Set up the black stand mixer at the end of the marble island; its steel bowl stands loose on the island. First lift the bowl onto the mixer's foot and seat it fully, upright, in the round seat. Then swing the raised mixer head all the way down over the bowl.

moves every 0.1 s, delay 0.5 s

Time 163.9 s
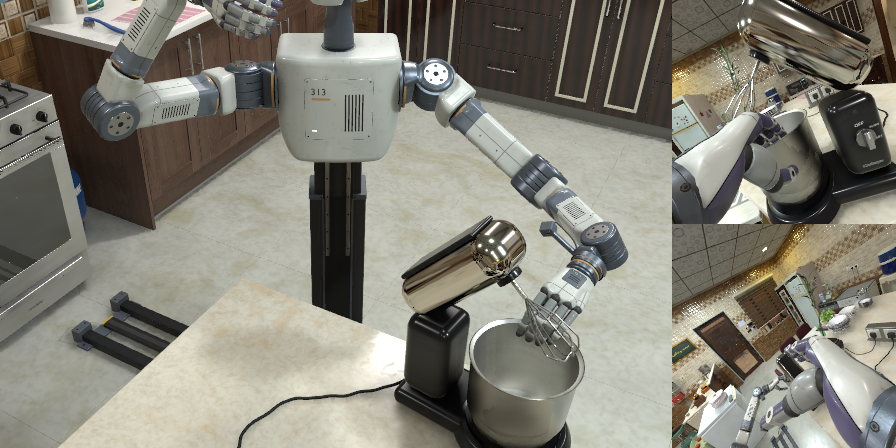C534 R473611587596528494498486401096t515488623i521606624m504606625r487607622l472604602e382672607 L588726499449579466541557571040t516478624i521418625m504427625r487428621l473421609e615716610

hold
hold
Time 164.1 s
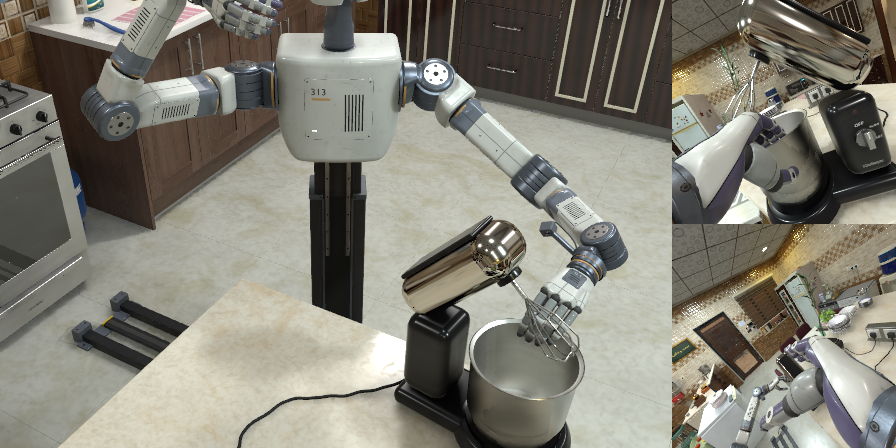C534 R473611587596528494498486401096t515488623i521606624m504606625r487607622l472604602e382672607 L588726499449579466541557571038t515479624i521424625m504427625r487427622l472424610e615716610

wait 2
L500499500
L500495500
L500489500
L500480500
L501474502
L504470506e511486504
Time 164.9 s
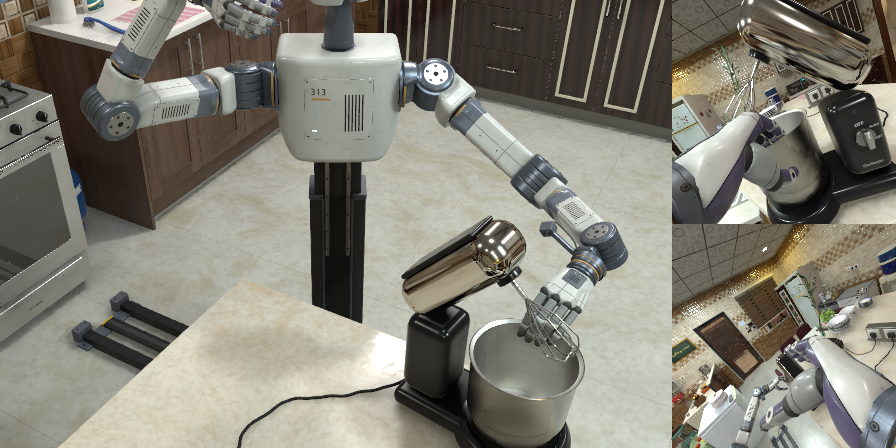C534 R473611587596528494498486401096t515488623i521606624m504606625r487607622l472604602e382672607 L588726499449579466541557571038t515479625i521426625m504427626r487427621l472424610e615716610

L508470511
L511473515
